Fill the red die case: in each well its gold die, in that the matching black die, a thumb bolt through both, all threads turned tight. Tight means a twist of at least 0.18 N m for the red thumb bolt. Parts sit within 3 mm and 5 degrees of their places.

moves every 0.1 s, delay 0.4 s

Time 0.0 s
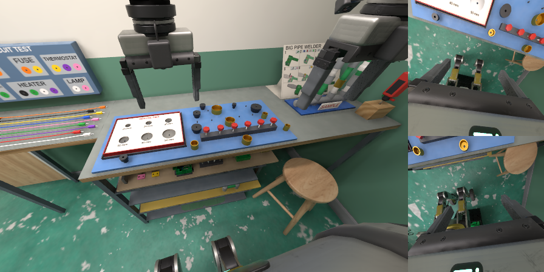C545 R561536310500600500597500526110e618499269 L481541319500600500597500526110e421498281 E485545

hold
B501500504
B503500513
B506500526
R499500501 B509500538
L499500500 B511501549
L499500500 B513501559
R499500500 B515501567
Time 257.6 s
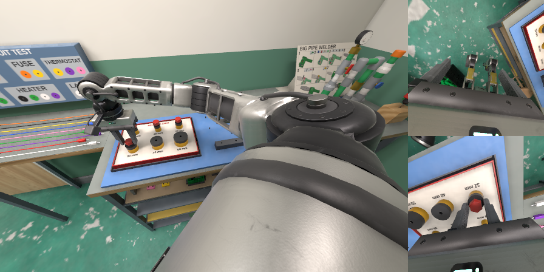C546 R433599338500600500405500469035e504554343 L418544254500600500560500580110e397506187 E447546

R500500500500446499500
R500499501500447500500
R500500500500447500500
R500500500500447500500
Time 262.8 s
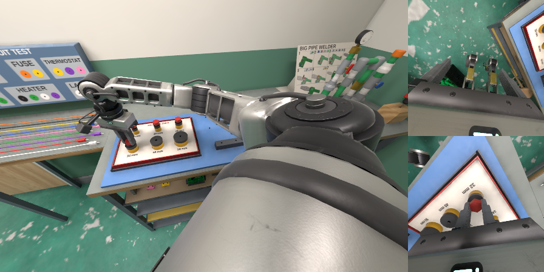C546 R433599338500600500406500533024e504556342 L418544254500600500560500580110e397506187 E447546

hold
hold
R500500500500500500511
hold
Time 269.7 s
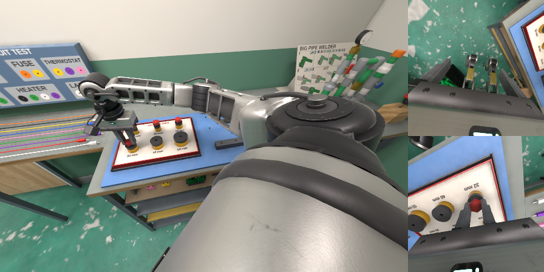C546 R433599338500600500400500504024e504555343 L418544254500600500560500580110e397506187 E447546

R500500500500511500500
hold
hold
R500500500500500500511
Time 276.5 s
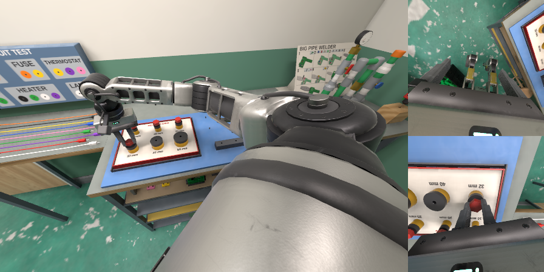C546 R428598337500600500406500466024e500552342 L413543253500600500561500579110e391505186 E447546

R500500500500540500500
R500500500500520500500
hold
hold
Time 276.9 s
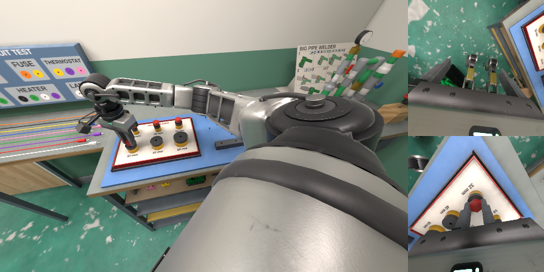C546 R428598337500600500413500549024e500556340 L413543253500600500561500579110e391505186 E447546

R500500500500501500517
hold
hold
hold
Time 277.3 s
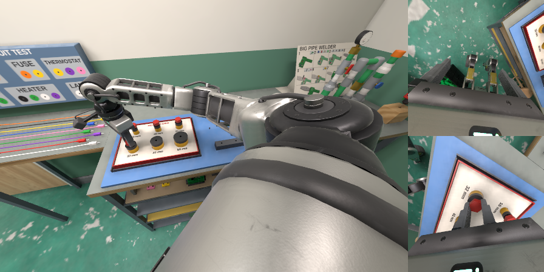C546 R429598337500600500422500562024e500556340 L413543253500600500561500579110e391505186 E447546

R500500500500497500500
R500499500500477500500
R500498500500457500500
R500498500500447500500
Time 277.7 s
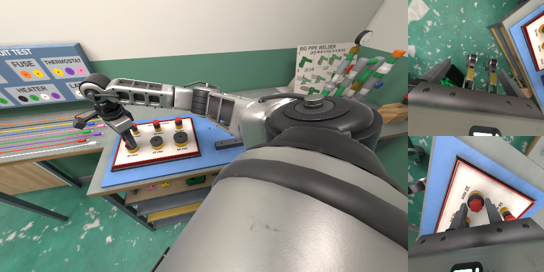C546 R429598337500600500422500563041e500556340 L413543253500600500561500579110e391505186 E447546

R500498500500445500500
R500497500500445500500
R500496500500449500500
R500489500500468500500
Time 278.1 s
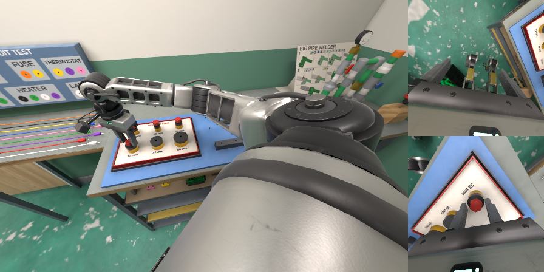C546 R428598337500600500403500524041e500555341 L413543253500600500561500579110e391505186 E447546

R503482500500488500500
R516480502500492500500
R531484504500488500500
R543491506500486500500
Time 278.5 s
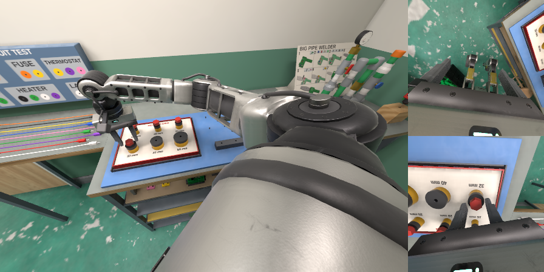C546 R428596337500600500413500450041e500551342 L413543253500600500561500579110e391505186 E447546

R549497507500485500500
R551500507500485499500
R552501506500485499500
R551501506499485500500
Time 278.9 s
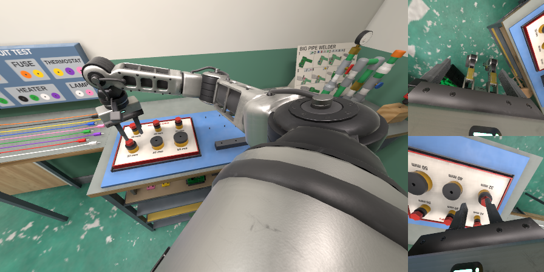C546 R438588338499600500423500436041e506548345 L413543253500600500561500579110e391505186 E447546

R551501507499485500500
R552501507500484499500
R551501507500484499500
R551501507500485500500
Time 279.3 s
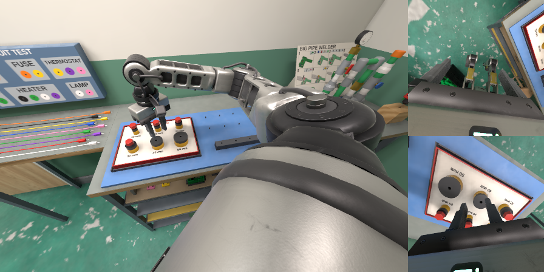C546 R460588341500600500440500420041e528547349 L413543253500600500561500579110e391505186 E447546

R551501507500485500500
R551501507499485499500
R551501507499485499500
R552501507500484500500
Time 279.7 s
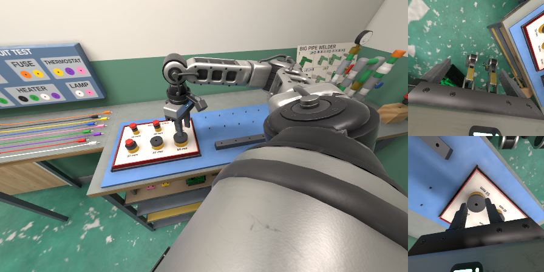C546 R483589343500600500460500408041e552541347 L413543253500600500561500579110e391505186 E447546

R552501507500484500500
R551501507500485500500
R551501507500485500500e526476461
R552501507500484499500e523481461
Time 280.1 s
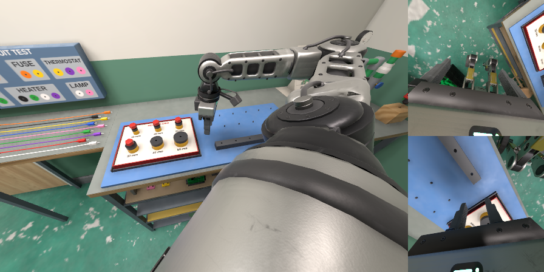C546 R509589346500600500485500401041e579524331 L413543253500600500561500579110e391505186 E447546

R552501507500484499500
R551500507500484500500
R551500507500484500500
R551501506500484500500
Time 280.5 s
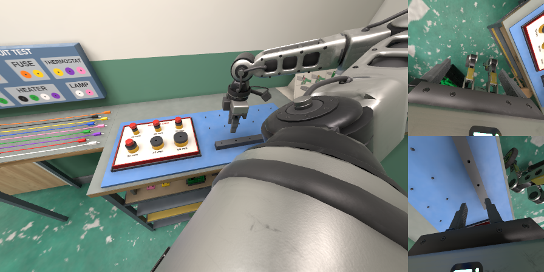C546 R536591351500600500509500400041e595514316 L418544254500600500560500580110e397506187 E447546

R551501506500484499500e509499475
R547501506500484499500
R541501506500484500500
R533501505500484500500
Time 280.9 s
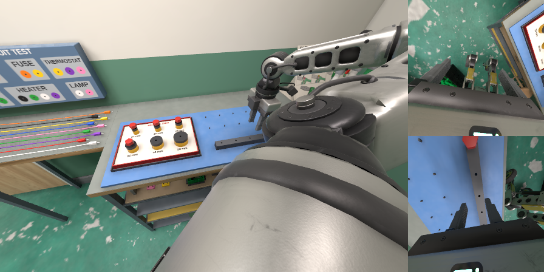C546 R556591353500600500529500404041e599509305 L418544254500600500560500580110e397506187 E447546

R526500503500485499500
R517500502500487499500
R510500502500490500500
R505500501500494500500
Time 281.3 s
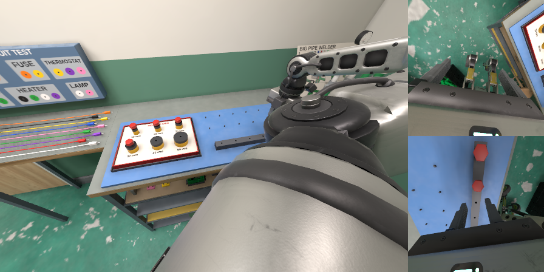C546 R571590353499600500551500414041e598509293 L413543253500600500561500579110e391505186 E447546

hold
R500500500
hold
hold
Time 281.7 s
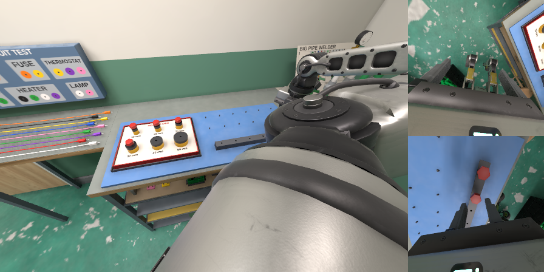C546 R577591354500600500565500424041e599509291 L413543253500600500561500579110e391505186 E447546

R499506500
R499512500
R500515500
R500516500e501507504
R499513500
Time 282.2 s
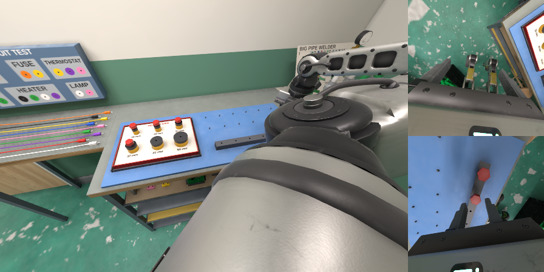C546 R578591354500600500566500425041e599510291 L413543253500600500561500579110e391505186 E447546

R500509500
hold
R500501500
hold
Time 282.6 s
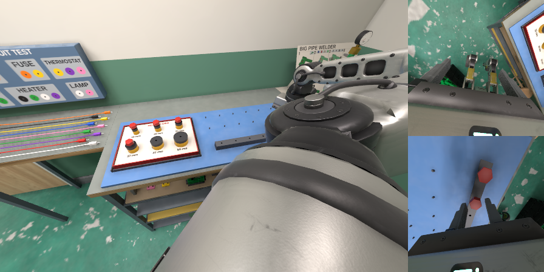C546 R577598354500600500566500425041e599512293 L413543253500600500561500579110e391505186 E447546

hold
R500500500500500500460
hold
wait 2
R500495500
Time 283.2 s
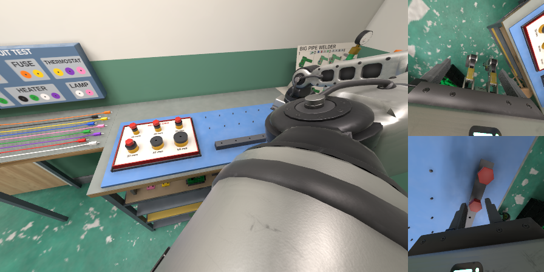C546 R577599354500600500566500425041e599512293 L413543253500600500561500579110e391505186 E447546

R500485500
R493478499500497500500
R481476498500491500500
R465480496500486501500
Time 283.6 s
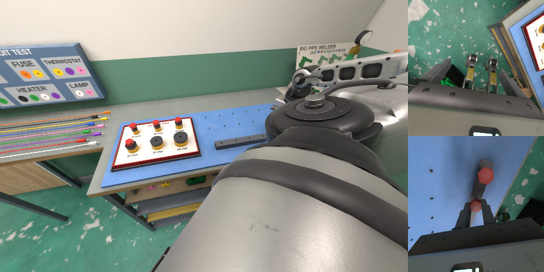C546 R577599354500600500566500425024e599512293 L413543253500600500561500579110e391505186 E447546

R455488495500484500500e497501512
R449494495500482500500
R448496494500482500500
R448497494499483500500
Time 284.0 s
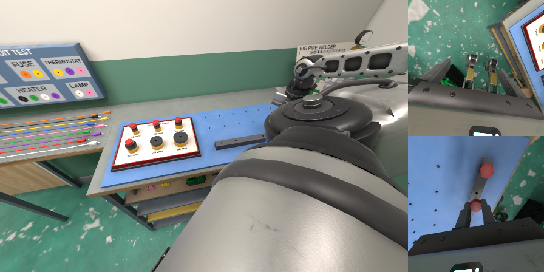C546 R574591354500600500570500429024e598509292 L413543253500600500561500579110e391505186 E447546

R448498494499483501500
R448498494500482501500
R449497494500482500500
R448497494500483500500e480523540
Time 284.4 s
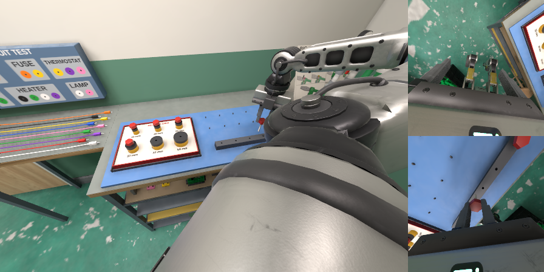C546 R557588354501600501586500450024e601511301 L418544254500600500560500580110e397506187 E447546

R447498494500483501500
R448497494500483501500
R448497494500482500500
R448497494500482500500
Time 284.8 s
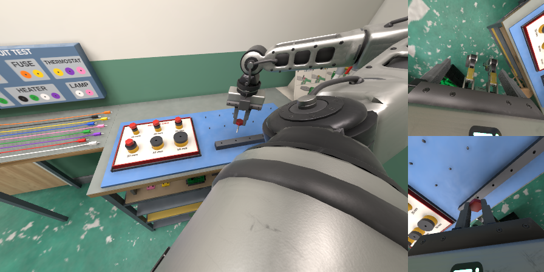C546 R531587351501600500598499478024e593519322 L418544254500600500560500580110e397506187 E447546

R448498495500483500500
R448498494500483500500
R447497494500482501500
R447497494500482501500
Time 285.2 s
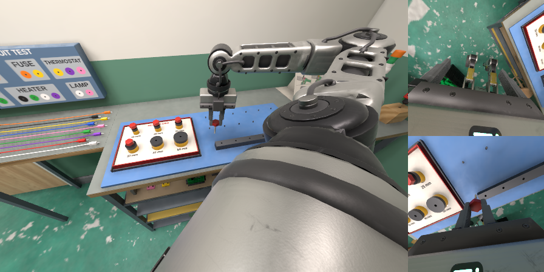C546 R507584347500600500600500501024e577526333 L413543253500600500561500579110e391505186 E447546

R448498493500483500500
R451498494501483500500
R455499495501482501500
R462501495500482501500
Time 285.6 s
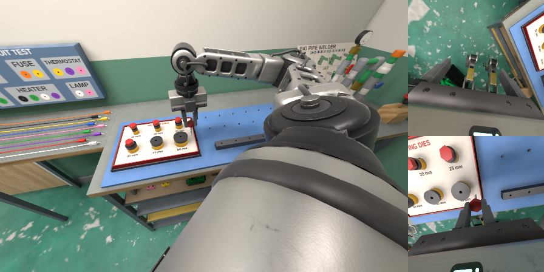C546 R481583345500600500595500530024e549541348 L413543253500600500561500579110e391505186 E447546

R470504496500483500500
R479505498500484500500
R489506499500487501500
R495505500500492501500
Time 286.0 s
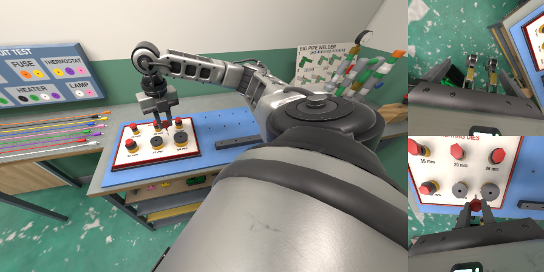C546 R462582343500600500586500552024e532545350 L413543253500600500561500579110e391505186 E447546

R499502500500496500500
hold
R500500499
hold
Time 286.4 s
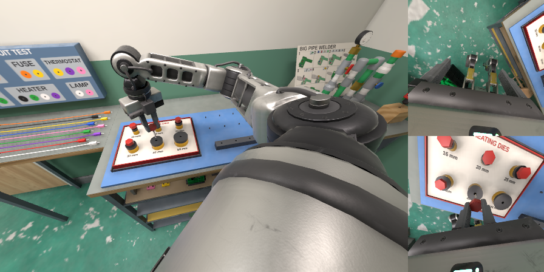C546 R452585342500600500570500571024e522546349 L413543253500600500561500579110e392505186 E447546

hold
hold
R501502500
R502504499
R501505499
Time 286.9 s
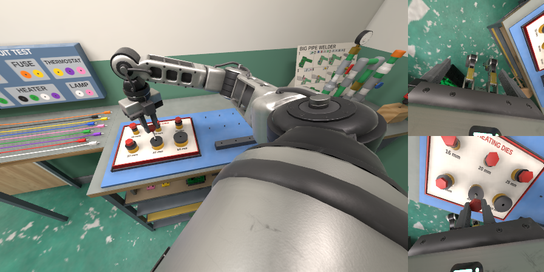C546 R452585342500600500568500573024e522546349 L413543253500600500561500579110e391505186 E447546

R500506500
R500508500
R500511500
R500514500
R500515501
